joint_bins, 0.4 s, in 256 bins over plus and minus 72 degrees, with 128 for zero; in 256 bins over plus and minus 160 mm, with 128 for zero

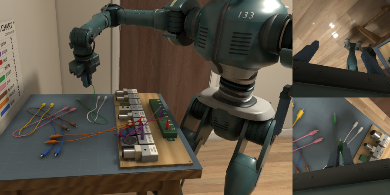R joints 91 76 -102 111 -99 103 -63, 340 -434 117, -27 -30 -91, -95 -9 31, 10. L joints 102 74 -90 117 -82 99 -137, 379 334 227, 0 0 -100, 0 -100 0, 110. Torso joints 390. Base. Camera 862 368 444, -68 -63 -37, -69 72 5

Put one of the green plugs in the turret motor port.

127 130 131 124 173 115 93 0 128 128 128 128 128 128 128 255 128 128 128 128
